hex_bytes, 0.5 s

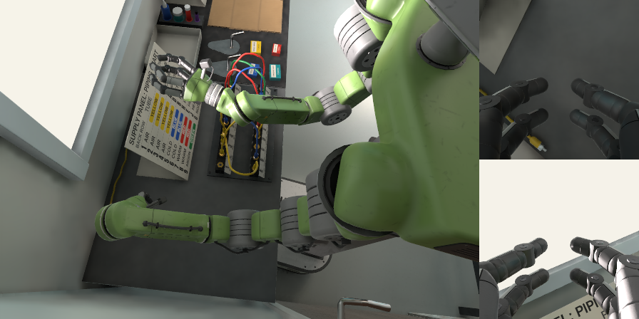R -197 621 521, -91 -15 39, 33 30 89, 22, tips 18 -19 147, 18 19 146, -18 19 146, -18 -19 147. L -259 889 202, -4 95 31, 46 30 -84, 22, tips 18 19 147, 18 -19 147, -18 -19 147, -18 19 146. Base. Camera 1776, 3 92 39, 100 -3 0

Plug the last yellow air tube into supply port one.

81B8027DE800800800D1780080080080080080080080080080080080081880A7EF8057F9803D28800800800800800800800800800800800800A0D964875
